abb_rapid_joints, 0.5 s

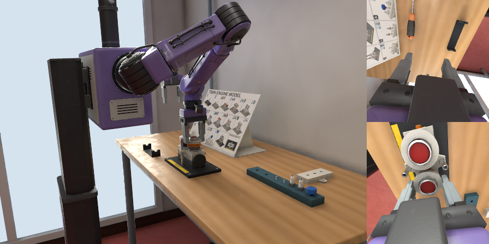R joints 122 21 53 128 -61 -63 22, 331 -53 121, 0 0 -100, 100 -2 0, 58. L joints 120 73 69 130 -42 -111 1, 384 257 241, 0 0 -100, -100 2 0, 66. Torso joints 795. Base. Camera -201 -1069 416, 43 88 -19, 90 -44 -4
T_ROB_R: MoveAbsJ [121.5,21.0,52.8,127.6,-61.4,-63.3,21.6], vmax, fine, tool0;
T_ROB_R: g_MoveTo 58.0;
T_ROB_L: MoveAbsJ [120.2,73.2,69.4,130.1,-42.2,-111.2,0.6], vmax, fine, tool0;
T_ROB_L: g_MoveTo 65.8;
Set_torso [795.1];
Set_base [0.0,0.0,0.0];

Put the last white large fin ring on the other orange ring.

T_ROB_R: MoveAbsJ [121.6,21.0,52.8,127.7,-61.2,-63.3,21.6], vmax, fine, tool0;
T_ROB_R: g_MoveTo 72.0;
T_ROB_L: MoveAbsJ [120.2,73.1,69.4,130.1,-42.2,-111.2,0.6], vmax, fine, tool0;
Set_base [-0.2,0.0,0.0];
